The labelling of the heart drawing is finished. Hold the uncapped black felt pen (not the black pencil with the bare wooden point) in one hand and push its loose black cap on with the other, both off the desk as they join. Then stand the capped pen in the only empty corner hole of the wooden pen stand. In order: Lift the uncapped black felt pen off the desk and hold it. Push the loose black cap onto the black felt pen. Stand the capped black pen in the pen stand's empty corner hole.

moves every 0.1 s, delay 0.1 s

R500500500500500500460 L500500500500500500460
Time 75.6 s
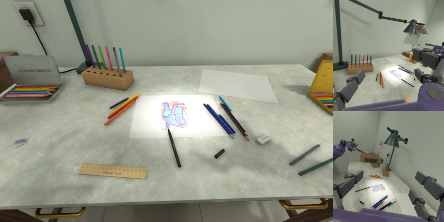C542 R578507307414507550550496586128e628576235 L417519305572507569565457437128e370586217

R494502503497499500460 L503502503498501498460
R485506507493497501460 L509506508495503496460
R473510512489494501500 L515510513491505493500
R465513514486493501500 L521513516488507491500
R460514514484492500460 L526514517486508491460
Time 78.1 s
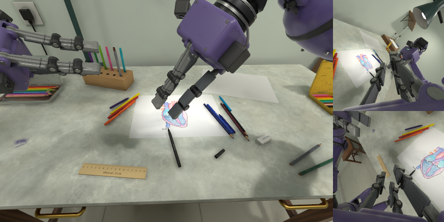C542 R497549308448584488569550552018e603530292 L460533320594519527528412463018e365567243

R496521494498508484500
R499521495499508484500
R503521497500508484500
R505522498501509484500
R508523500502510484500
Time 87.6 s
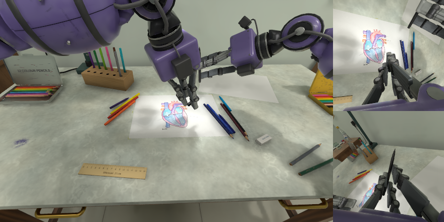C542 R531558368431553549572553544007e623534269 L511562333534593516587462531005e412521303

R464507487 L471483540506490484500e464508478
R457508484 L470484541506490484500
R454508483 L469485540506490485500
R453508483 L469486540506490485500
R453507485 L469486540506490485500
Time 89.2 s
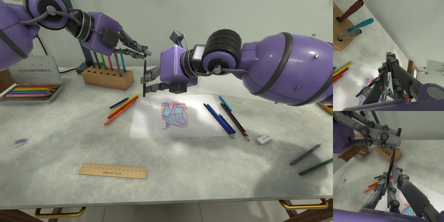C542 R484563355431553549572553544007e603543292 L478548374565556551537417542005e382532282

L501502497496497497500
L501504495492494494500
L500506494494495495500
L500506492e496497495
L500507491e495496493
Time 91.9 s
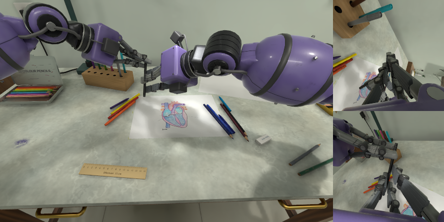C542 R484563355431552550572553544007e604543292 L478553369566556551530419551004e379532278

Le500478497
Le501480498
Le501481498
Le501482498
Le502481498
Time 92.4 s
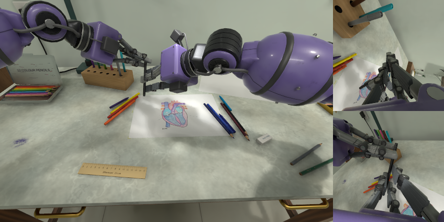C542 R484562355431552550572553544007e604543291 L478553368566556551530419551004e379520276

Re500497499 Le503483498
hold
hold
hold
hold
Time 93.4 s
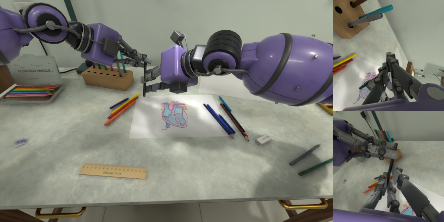C542 R484563355430552549572553545008e604543292 L478553369566556551529419550004e379516276

R501499499
R508495495
R517490490
R529487484
R539487479 L499499500
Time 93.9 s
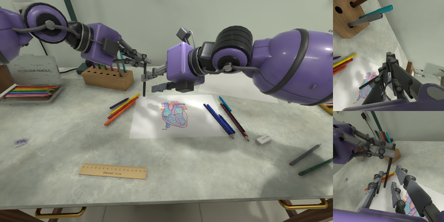C542 R489560352430552549572553545030e607541289 L477553369566556551529419550004e379516276

R544490479 L488497501504499501500
R545493480 L475494503509497501500
R546497481e532469449 L462491504514496501500
R546500483e526466448 L454488506517495502500e482498468
R540502486 L450488507518495502500e483498467
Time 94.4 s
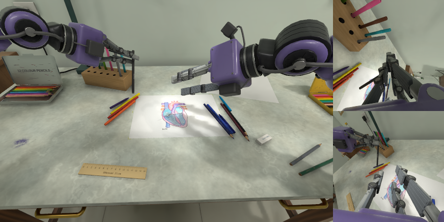C542 R514556341431552550572553545030e625528266 L465550370562548562529412538004e374516269

R531501490 L450488508518495502500e486499470
R517502495 L451491509517494502500
L453490510516494501500
L466493508512496501500
R500500500 L479496505508498501500
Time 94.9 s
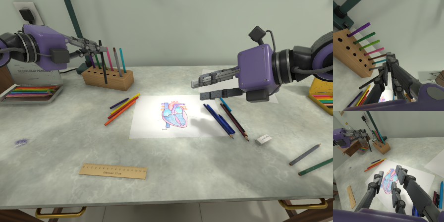C542 R524557337430552549572553545030e630518250 L439544375554526580529405512004e366516253

L486497504505499501500
L486497505505499500500
L486498505505499500500e496512496
L486498504505499500500e496515496
L485498504505499501500e495517495
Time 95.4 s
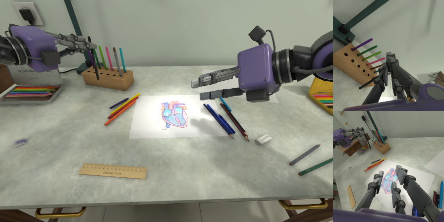C542 R524556337430552549572553545030e630518250 L431542378551518584529404502004e364521250

L485497505506498501500
L483497507507498501500
L481497509508498500500
L479498510508497500500
L479497512508497501500
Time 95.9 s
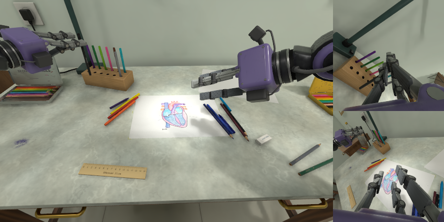C542 R524556337430552549572553545030e630518250 L422541381548509587530405493004e363531249

L480498518509497501500e504539510
L483503524509497500500e508543515
L492506522506498500500e509530517
L500504515
L502501507
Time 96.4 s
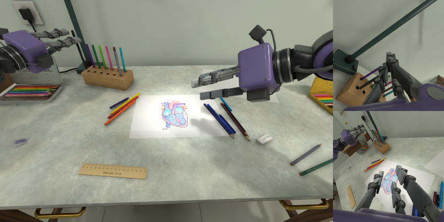C542 R524556337431552549572553545030e630518250 L414542391545498589532407482004e365550254

hold
hold
hold
L500501500
L500504500500500501500
L500507500
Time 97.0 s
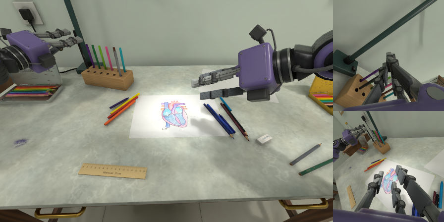C542 R524556337431552549572553545030e630518250 L415542393544497590532407481004e366551256

L500509500
L499510500
L500514500
L500517500
L500519500
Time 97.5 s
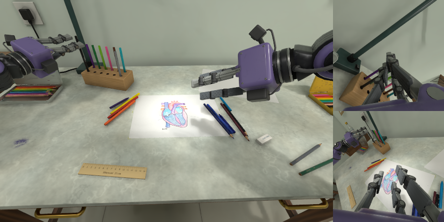C542 R524556337431552549572553545030e630518250 L415548393545498590533407481004e367557256

L500519500
L500514500
L500510500
L500505500
hold
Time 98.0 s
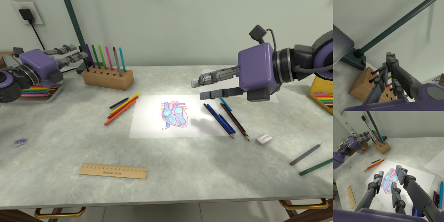C542 R524556337431552549572553545030e630518250 L415556393545498590533407481004e369564255

hold
L500500500500500500516
hold
hold
hold
hold
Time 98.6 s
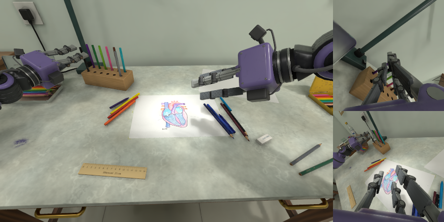C542 R524556337431552549572553545030e630518250 L414556393544498590533407481022e369564255

hold
hold
hold
hold
hold
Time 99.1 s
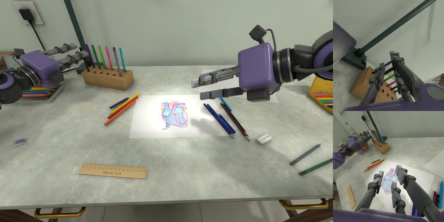C542 R524556337431552549572553545030e630518250 L414556393545498590533407481022e369564255

L499500499
L496500492
L492499484500500501500
L487497474497500502500
L484494468493500503500
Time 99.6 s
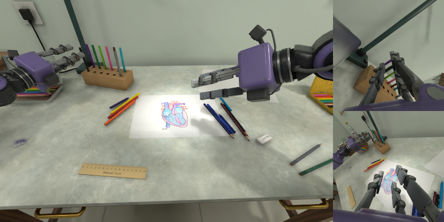C542 R524556337430552549572553545030e630518250 L412556388544499590534408482022e367563251

L485490467489500505500
L486489470487500506538
L490489476489501505500
L493491482491501504500
L494491485492500504500e501469488
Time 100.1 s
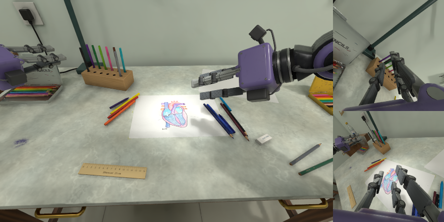C542 R524556337430552549572553545030e630518250 L404550371543521588543410500024e359530235

L495490485492501504500e501479489
L494488485491501504500e500488489
L493489487492500503500e499495490
L494493492495499502500e499498493
hold
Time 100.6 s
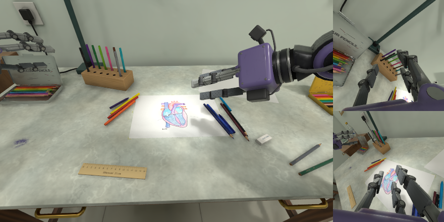C542 R524556337430552549572553545030e630518250 L401546365542535584548413512060e359525231

hold
hold
hold
hold
hold
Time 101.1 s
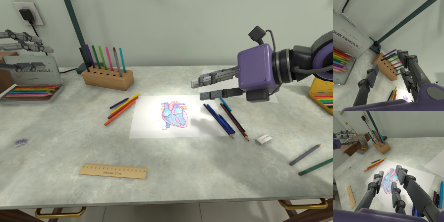C542 R524556337431552549572553545030e630518250 L401546365542535584549413513060e359525230

hold
hold
hold
hold
hold
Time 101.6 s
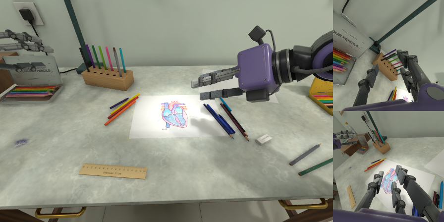C542 R524556337431552549572553545030e630518250 L400546365542535584549413513060e359525230

done
